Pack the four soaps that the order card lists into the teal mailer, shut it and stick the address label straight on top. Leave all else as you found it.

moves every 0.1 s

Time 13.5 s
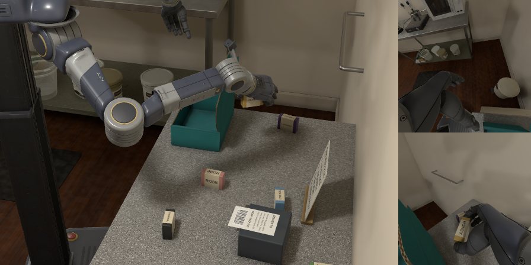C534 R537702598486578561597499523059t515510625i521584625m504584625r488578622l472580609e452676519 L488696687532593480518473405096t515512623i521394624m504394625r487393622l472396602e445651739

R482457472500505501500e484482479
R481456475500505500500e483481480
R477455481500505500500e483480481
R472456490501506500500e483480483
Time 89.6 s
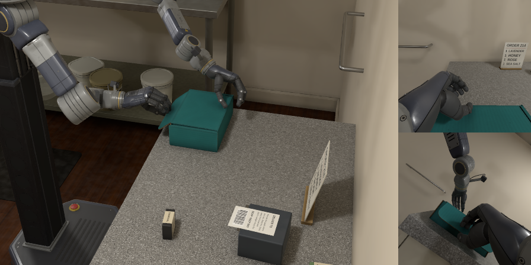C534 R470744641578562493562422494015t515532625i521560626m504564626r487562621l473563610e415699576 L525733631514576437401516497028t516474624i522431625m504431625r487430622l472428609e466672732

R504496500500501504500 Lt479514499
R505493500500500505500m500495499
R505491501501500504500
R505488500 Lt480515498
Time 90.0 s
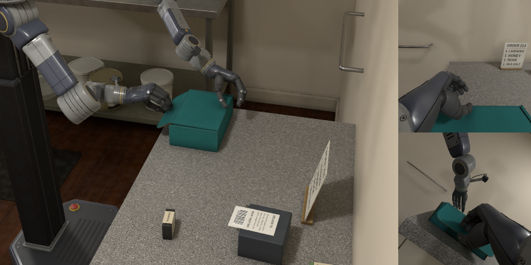C534 R471741641574567493567426493014t515530625i521560626m504557624r487562621l473563610e416697575 L525732631514576437401516497028t515474624i522431625m504431625r487430622l472428609e466672732

R506484499500500498500m500502501 Lt480515498
R507481498499500495500t501505499m500503501
R509480498499500493500t501509499 Lt481515499
R510482497499501491500t501512498 Lt481516499
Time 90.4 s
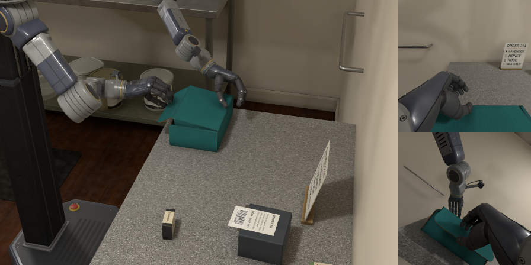C534 R473734641578562493561421495021t515524626i521560626m504560625r487562621l473563610e417695573 L525732631514576437401516497027t516473624i522431625m504431625r487430622l472428609e466672732

R512486496499501488500t501514498
R513490496499500486500t501515497e497504502 Lt481518499
R512492497499500485500t501513497e491510502
R509495497499500486500t501510497e490511503 Lt481519499
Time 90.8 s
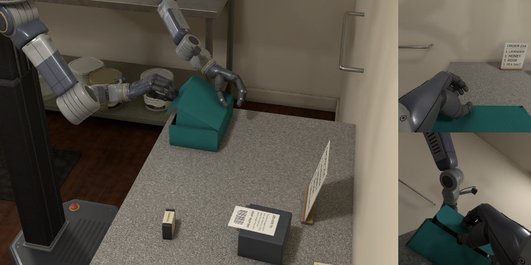C534 R477729639589545492545411496012t514533624i521560626m504561626r487562621l473563610e416697574 L526732631514576437401516497027t516473624i522431625m504431625r487430622l472428609e466672732

R507497498499500489500e492509503
R506498498499501493500e494506502 Lt481520499
L497511502
Rt501504499 Lt481520499
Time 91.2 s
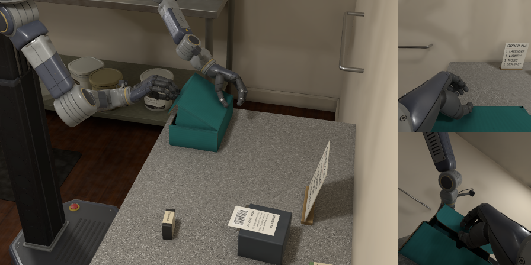C534 R479729639592538491537407497009t515537623i521560626m504561625r487562621l473563610e413700575 L526732631514576437401516497028t517474624i522431625m504431625r487430622l472428609e466672732

Rt501503499 Lt481520499
Lt481520499
R504495499t501493500i500508500m500509500r500508501l500507500 Lt481521499
R507488499t501482500i500516499m501515499r501510500l499516500 L496511502
R509483498t501471499i500519500m500524499r500523500l498521500
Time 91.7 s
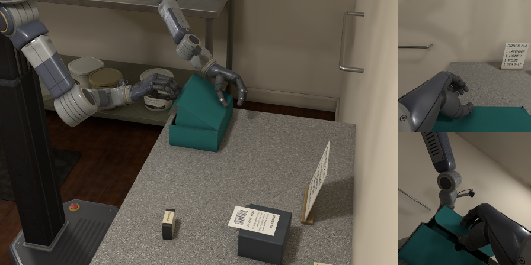C534 R480726639592537491537407497026t515527624i521568625m504569625r487568622l472571610e414699575 L526732632514576437401516496029t516475624i522431625m504431625r487430622l472428609e466672732

R510481498t501471498i500520500m500516500r500519500l500520499
R509484499t501477498m500513500 Lt482520498
R506489499t500486499r500506500 L496511501
R504493499t501496500
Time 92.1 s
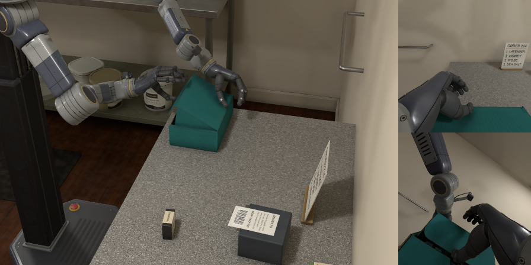C534 R483720638592538491538407497078t516494622i521587626m504588625r487587622l472591609e415696572 L526732632514576437401516497029t517475624i522431625m504431625r487430622l472428609e466672732

R502497499t500502501i500501500
Rt499505501 Lt482520499
Rt499508501
Rt498509501
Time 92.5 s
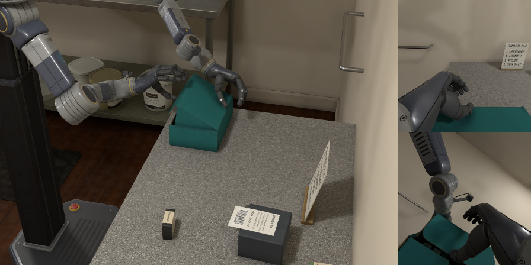C534 R483719638592538491538407497078t517495623i521588626m504589625r487589622l472591609e415696572 L526732632515576437401516497029t517475624i522431625m504431625r487430622l472428609e466672732

Rt498510501
Rt498510500
Rt498509500 Lt483519499
hold
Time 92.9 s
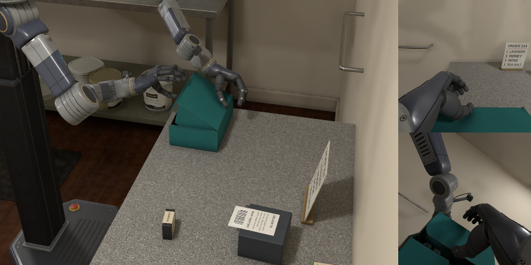C534 R483720638592538491538407497070t516503624i521588626m504589625r487589622l472591609e415696572 L526732632514576437401516496029t517476624i522431625m504431625r487430622l472428609e466672732

R502499499500500499500t498506500
R503499499500500500500t498506500
R505499498500500502500
R509500497501500506500t498507501 Lt482519499
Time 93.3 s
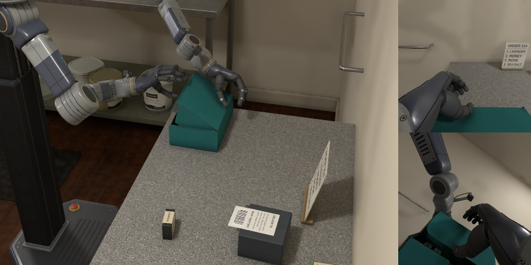C534 R484720638591540491540408496069t515504624i521588626m504589625r487589622l472591609e415695572 L526732632514576437401516496029t517475624i522431625m504431625r487430622l472428609e466671732

R512500497501501511500
R514499497501501514500
R514499497501500516500t498508500e504489491
R514500496501500518500e505488492
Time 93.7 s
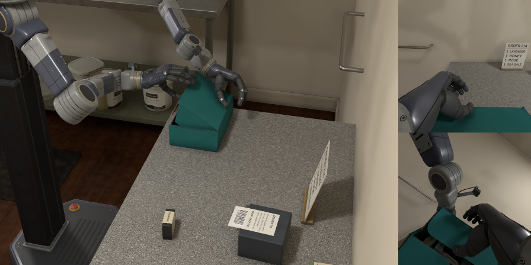C534 R489721637581559492558419494070t515504624i521588626m504589625r487589622l472591609e416692569 L526732632514576437401516496029t517475624i522431625m504431625r487430622l472428609e466671732

R514501496501500518500t498509500e504489493
R512501497501500517500e505490495
R510501498501500516500e506491497
R507501499501500512500e506492498
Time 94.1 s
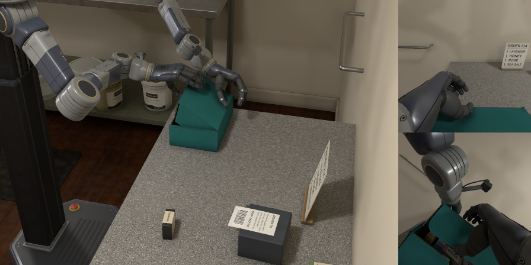C534 R493723636562578494578438492067t515506624i521588626m504589625r487589622l472591609e418688567 L526732632514576437401516496029t517475624i522431625m504431625r487430622l472428609e466671732

R504500499501500508500e504494499
hold
R501499500500500501500t499506500
hold
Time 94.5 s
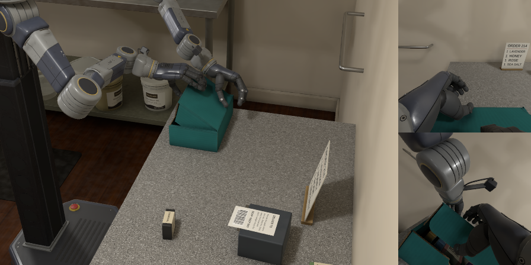C534 R493723636556583495583444492067t514507624i521588626m504589625r487589622l472591609e419687567 L526732632514576437401516496029t517475624i522431625m504431625r487430622l472428609e466671732

R501499499
Rt500505500
Rt500502500i500492500m500491501r500492500l500492500
R500500499t501501500i500489500m500488501r500488500l500488500 Lt481520499
R500502499t500501500i500489500m500488500r500488500l500489500
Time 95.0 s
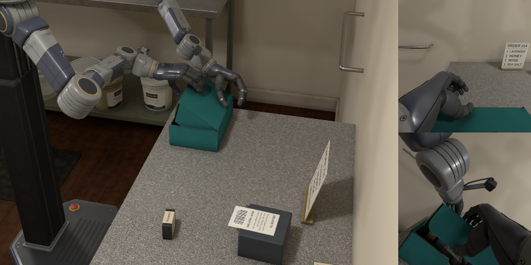C534 R493723636556583495583444492060t515504624i521579626m504579626r487579622l472580609e419687566 L526732632514576437401516496029t517475624i522431625m504431625r487430622l472428609e466671732

R500504500t500506501i500502500m500502500r500498500l500499500
R499505500t500511500i500503499m500505499
R498505500t500514500i500500499m500502500r500502500l500502500
R499505499i500497500r500498500l500498500
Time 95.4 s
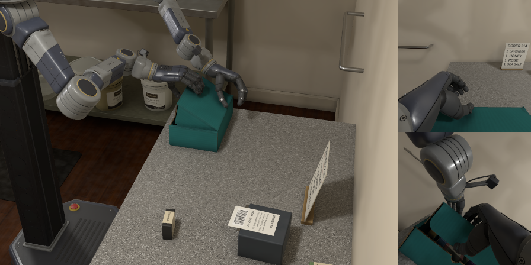C534 R493726636556583495583444492056t515510625i521580625m504581625r487579622l472581609e418688567 L526732632514576437401516496029t517475624i522431625m504431625r487430622l472428609e466671732

R499504499r500497500
R499505500t500509499i500496500m500498499r500497500l500497500
R499505500i500495500r500498500
R498505500i500495500m500497500r500498500l500498500 L496510501
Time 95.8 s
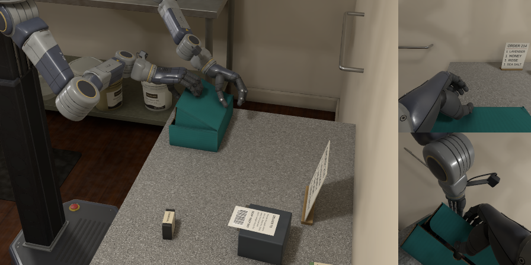C534 R492727636556583495582444492051t515513624i521579625m504579625r487576622l472577609e417689567 L526732632515576437401516497029t517475624i522431625m504431625r487430622l472428609e466672732

R498506500t500507500i500495500r500498500l500498500
R499505500 L496511501
Rt500508500i500495500m500498500r500498500l500498500
Lt481519499
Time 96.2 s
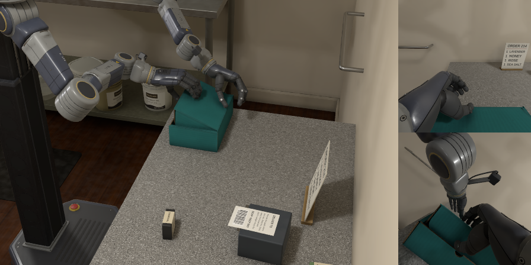C534 R491729637556583495582444492049t515513625i521578626m504577625r487574622l472575609e417690567 L526732632515576437401516497030t517476625i522431625m504431625r487430622l472428609e466672732

hold
hold
R494501501
R487503502 Lt481519498
R487506503t499508499i499494499m500497500r500497500l500498500e498503500
